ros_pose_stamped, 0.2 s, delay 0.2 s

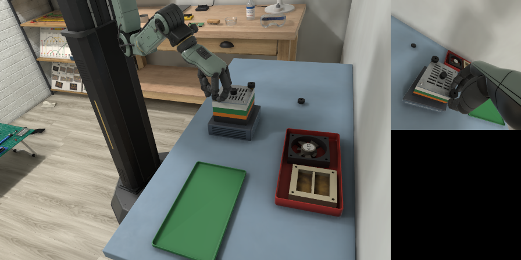R 470 -109 152, -1 0 -100, 100 -9 -1, 29, tips 19 32 149, 31 80 150, 8 80 150, -13 49 79. Camera 876 -818 623, -46 66 -60, 86 50 -12
pose: {position: {x: 0.4700, y: -0.1095, z: 0.1521}, orientation: {x: -0.737, y: -0.675, z: 0.002, w: 0.002}}
gripper: {position: 0.0293}
thumb: {thumb_x: 0.0194, thumb_y: 0.0315, thumb_z: 0.1490}
index: {index_x: 0.0312, index_y: 0.0797, index_z: 0.1501}
middle: {middle_x: 0.0085, middle_y: 0.0801, middle_z: 0.1502}
ring: {ring_x: -0.0133, ring_y: 0.0486, ring_z: 0.0789}

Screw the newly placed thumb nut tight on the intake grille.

pose: {position: {x: 0.4702, y: -0.1100, z: 0.1519}, orientation: {x: -0.516, y: -0.857, z: 0.005, w: 0.003}}
gripper: {position: 0.0240}
thumb: {thumb_x: 0.0193, thumb_y: 0.0355, thumb_z: 0.1490}
index: {index_x: 0.0302, index_y: 0.0768, index_z: 0.1501}
middle: {middle_x: 0.0085, middle_y: 0.0761, middle_z: 0.1502}
ring: {ring_x: -0.0133, ring_y: 0.0486, ring_z: 0.0796}
